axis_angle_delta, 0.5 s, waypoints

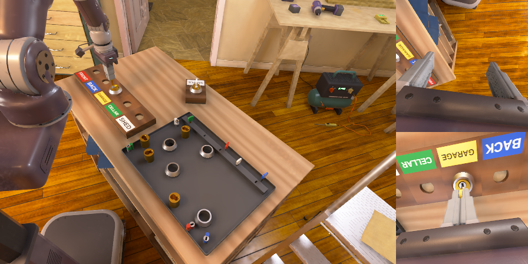R 504 -238 927, -1 0 -100, 81 59 -1, 5. L 345 59 1100, 0 0 -100, 0 100 0, 94. Base. Camera -358 -466 1555, 64 -13 -76, -11 -99 7

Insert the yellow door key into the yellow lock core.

right position: 0.1 0.0 -0.7; rotation: 0.55 -0.39 -0.74 0.7; gripper: 0.0
left position: 0.0 0.0 0.0
